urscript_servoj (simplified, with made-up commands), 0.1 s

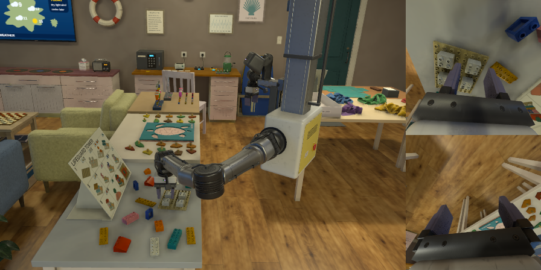R joints 107 74 -82 110 -76 111 -141, 420 -420 292, 0 0 -100, 0 100 0, 94. L joints 56 88 -65 116 85 -82 -27, 381 484 65, 0 0 -100, 82 57 0, 48. Torso joints 279. Base. Camera -439 1446 832, 51 -78 -36, -83 -56 2
right: servoj([1.8683, 1.2884, -1.4273, 1.9166, -1.3342, 1.9407, -2.4618])
right: rq_move(0)
left: servoj([0.9783, 1.5351, -1.1381, 2.0208, 1.4839, -1.4377, -0.4757])
left: rq_move(124)
set_torso([0.279])
set_base([0.000, 0.000, 0.0000])

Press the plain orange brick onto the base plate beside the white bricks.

left: servoj([0.9496, 1.6516, -1.1483, 1.9837, 1.5362, -1.3731, -0.5392])
set_base([0.000, 0.000, -0.0001])
